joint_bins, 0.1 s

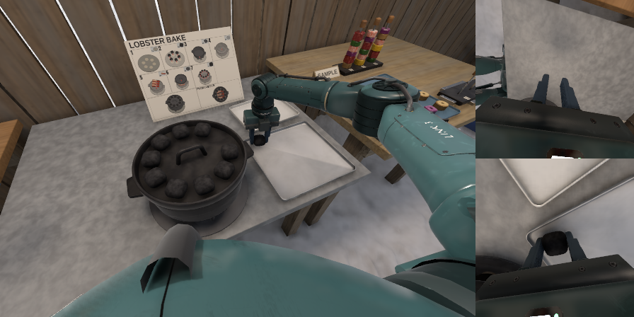R joints 79 26 -96 54 88 -75 33, 596 -224 29, 0 0 -100, -8 -100 0, 43. L joints 114 75 -111 107 -84 90 -49, 413 388 208, 1 0 -100, 98 18 1, 24. Torso joints 321. Base. Camera 105 -19 526, 64 -16 -75, -25 -97 0

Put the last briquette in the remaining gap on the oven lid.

134 131 131 134 129 120 141 77 128 128 128 128 128 128 128 55 128 128 128 128
